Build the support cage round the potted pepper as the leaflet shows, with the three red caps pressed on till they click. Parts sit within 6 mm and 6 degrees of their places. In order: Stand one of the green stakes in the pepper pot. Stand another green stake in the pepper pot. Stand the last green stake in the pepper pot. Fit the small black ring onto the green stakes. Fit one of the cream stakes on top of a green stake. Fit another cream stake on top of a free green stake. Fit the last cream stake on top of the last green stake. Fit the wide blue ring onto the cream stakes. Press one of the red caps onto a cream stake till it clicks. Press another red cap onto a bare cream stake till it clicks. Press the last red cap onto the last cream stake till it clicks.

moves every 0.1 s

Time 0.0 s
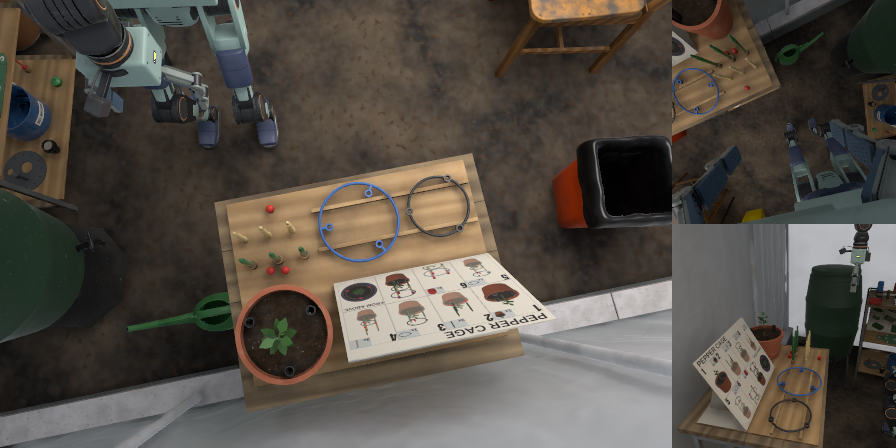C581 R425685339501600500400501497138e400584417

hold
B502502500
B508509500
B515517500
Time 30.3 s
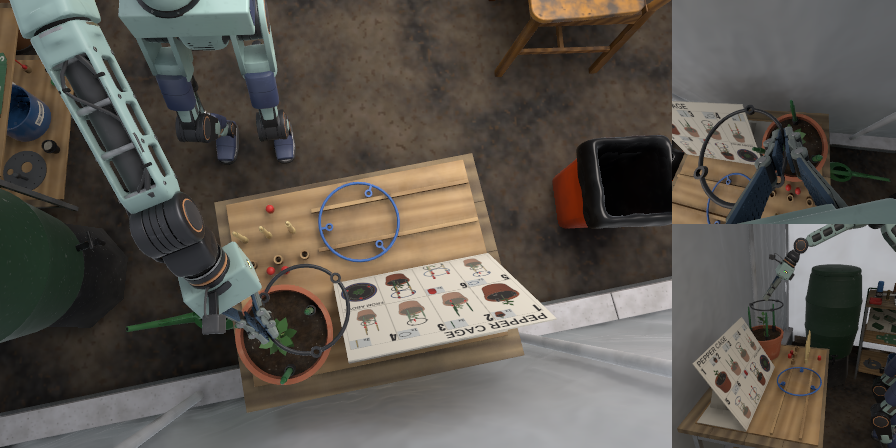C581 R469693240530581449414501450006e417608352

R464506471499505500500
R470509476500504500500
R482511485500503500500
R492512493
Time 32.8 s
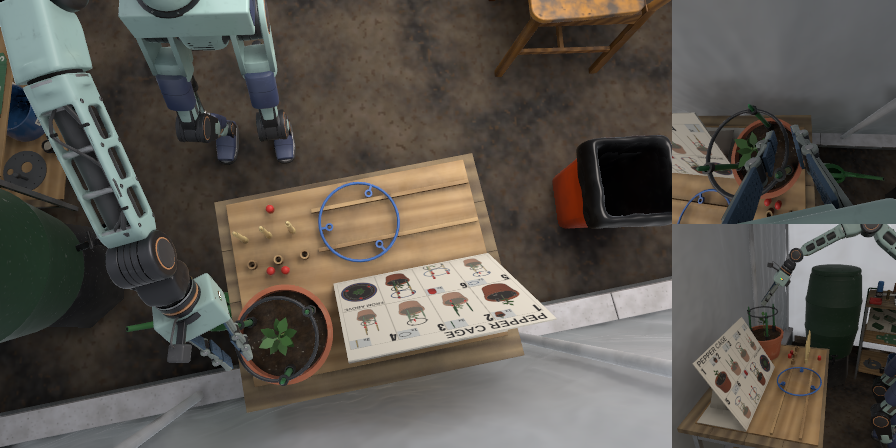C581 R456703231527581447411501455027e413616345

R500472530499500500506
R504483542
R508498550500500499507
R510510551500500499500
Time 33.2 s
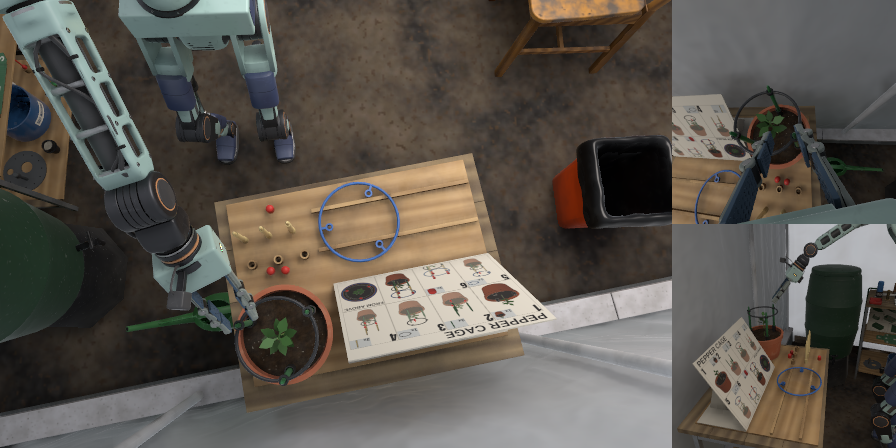C581 R458698250527579446410501456039e413602359

R511515551500500500504
R511520550500500500500
R510524548500500499500
R509529545500500499500
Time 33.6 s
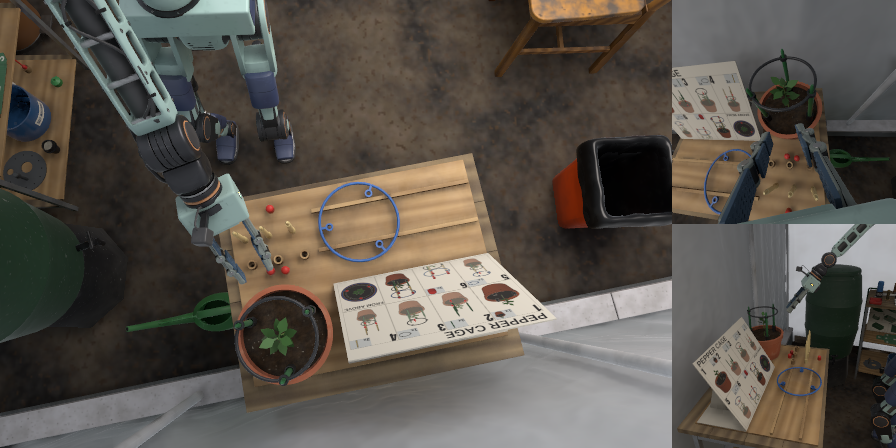C581 R462706270528578444410501456042e416595370

R509533543
R508535541500500500500
R507537540499500500500
R507538540
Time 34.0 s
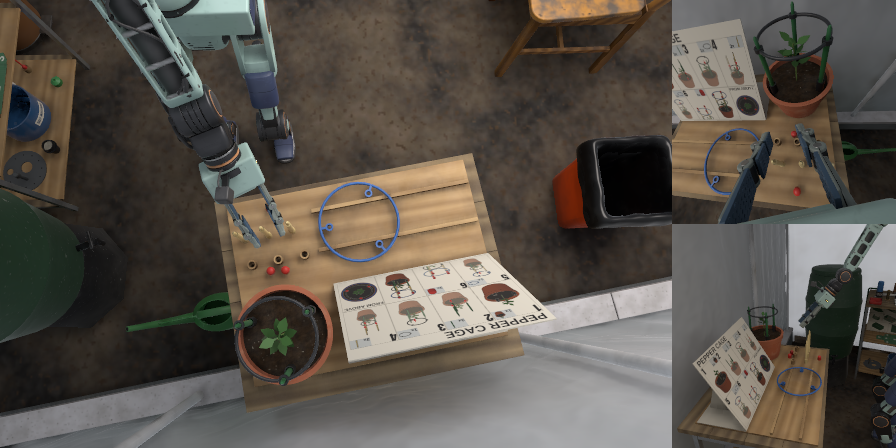C581 R465723290528577443410500456042e423594371

R507537539500500500500
R507536535500500499500
R506532529
R506525516
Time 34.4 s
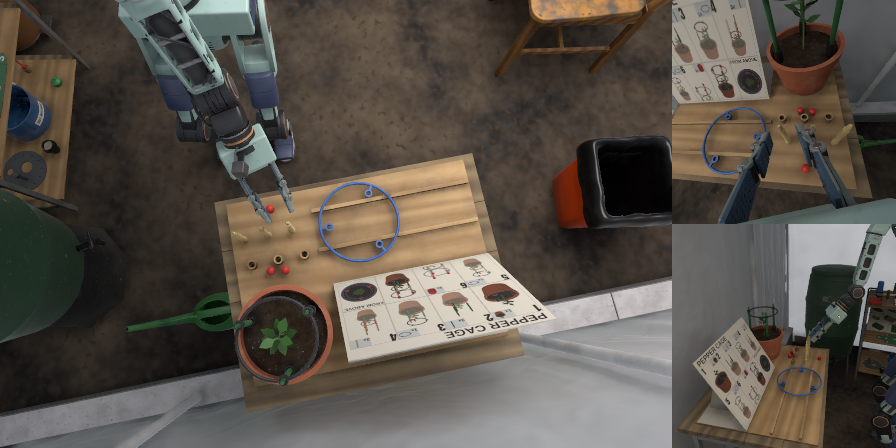C581 R468736303528577442410501457042e431600365

R506518503
R503510498
hold
hold
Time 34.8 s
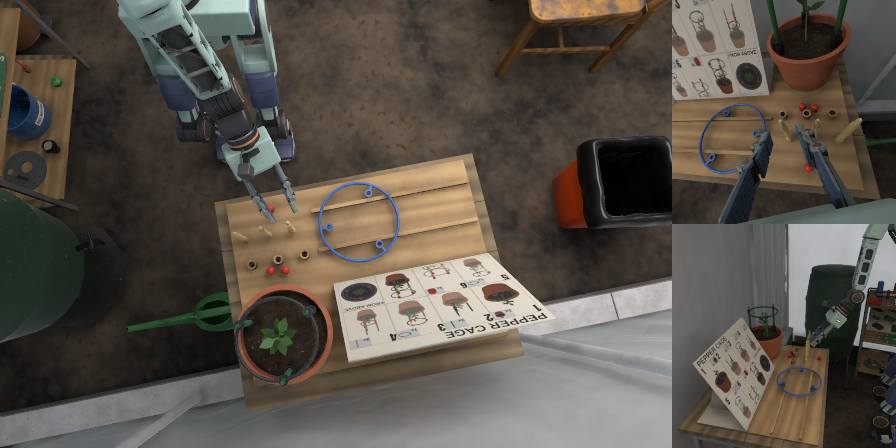C581 R469741304528577443410501456043e433603361

hold
hold
R500499499
R501499499
hold
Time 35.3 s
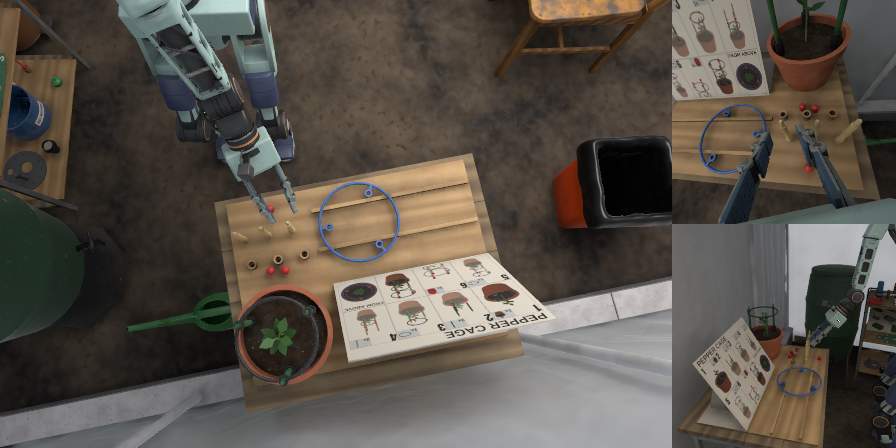C581 R469741304528577443410501456042e433603361

hold
hold
R501504497
R503509493499500500500
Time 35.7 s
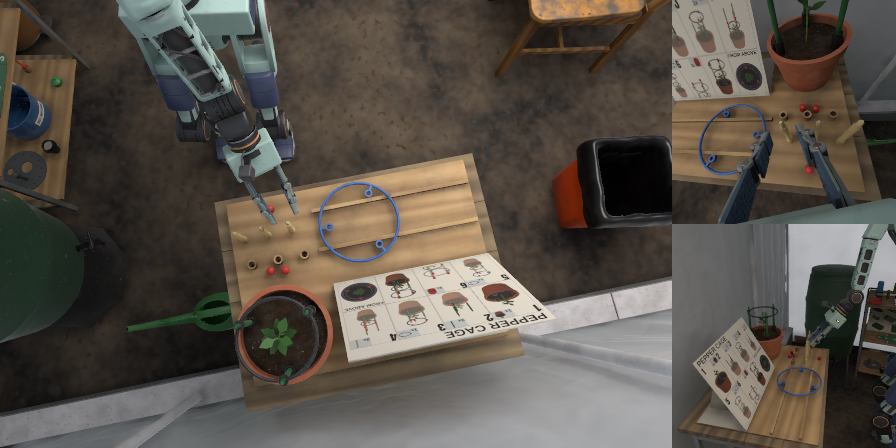C581 R470742303529577443410501456042e433604360

R505515488
R507518485500500501497
R506516487
R504510492500500500460
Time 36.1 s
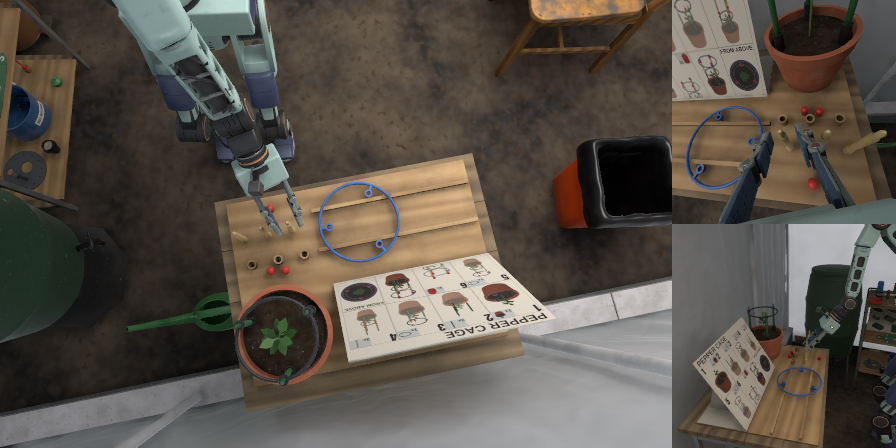C581 R472748297528577442410500456040e437610354

R501505497
R500503499
hold
hold
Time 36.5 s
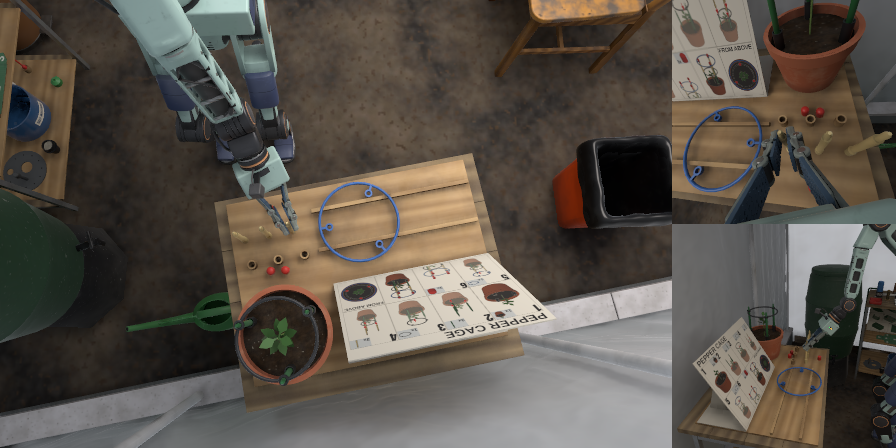C581 R473750296528577442410500456011e437612353

R500494500
R500485500
R500471499
R500460497
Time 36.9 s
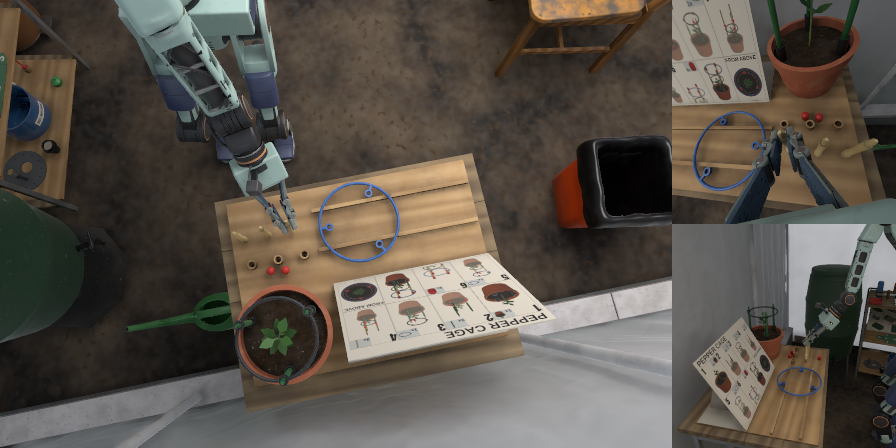C581 R473741296528577442410500456011e435606358

R499453494
R499451490
R499451486500501500500
R499453482
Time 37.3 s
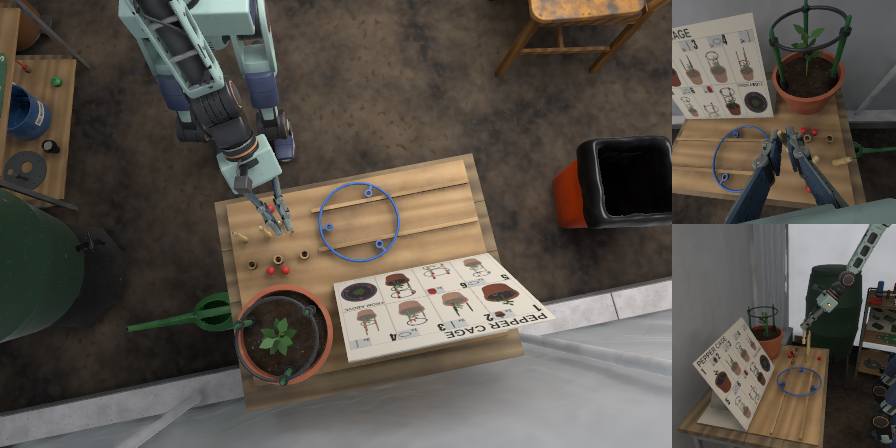C581 R472720291528577442410500457011e430594373

R500454477499502500500
R499457474
R499459471500502501500
R499461468500503500500
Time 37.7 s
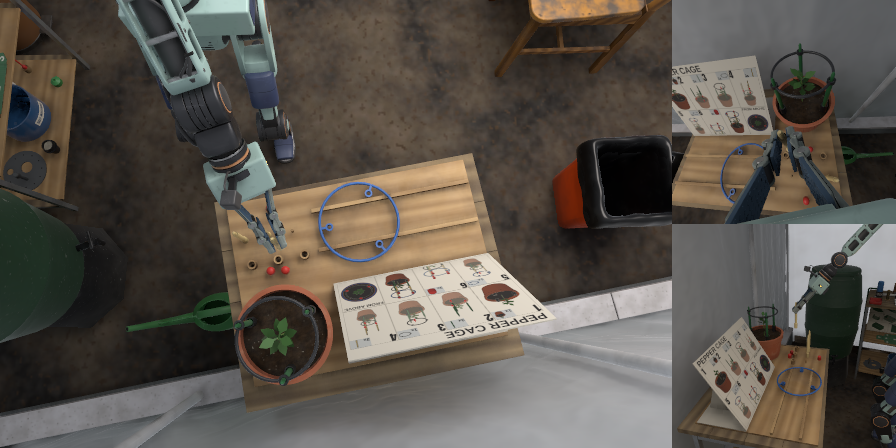C581 R472701279526577442409500459011e428590381

R499461466499503500500
R498463465499503500500
R500465463
R502470461499502500500
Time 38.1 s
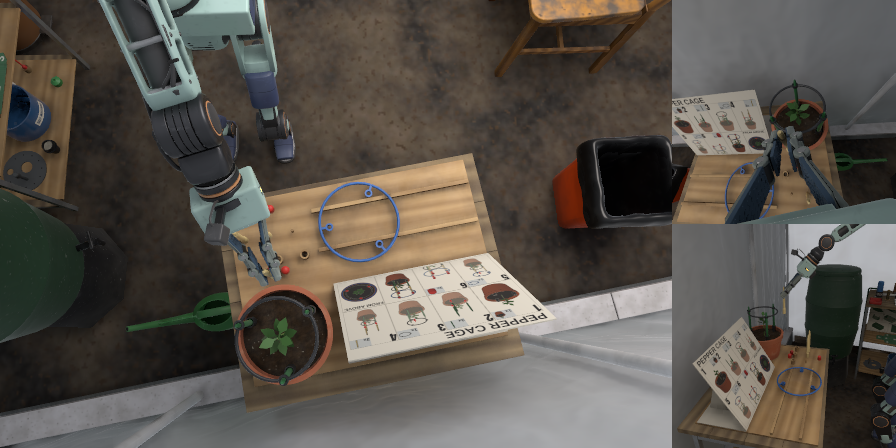C581 R472685264524577441407500463011e430591380

R504475457499503500500
R507481455499503500500
R508486452499503500500
R508489451499503500500
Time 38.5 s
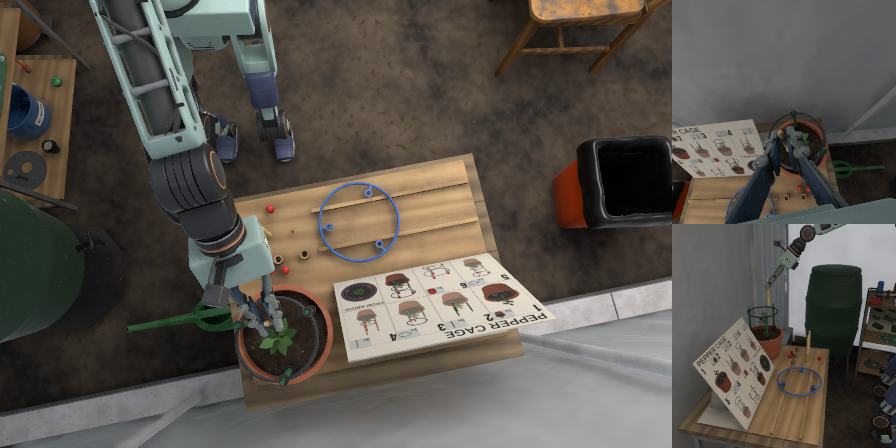C581 R475677243521577440406500467011e435598368

R506493450
R504496451499502499500
R503500455499502499500
R503503462498502500500
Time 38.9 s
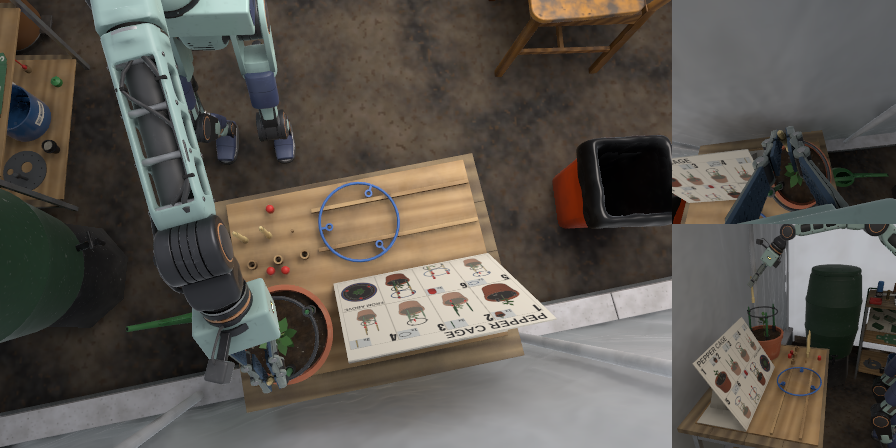C581 R476676223519578440405500470011e439614351

R502507476
R501509490
R500506498499500499500
hold
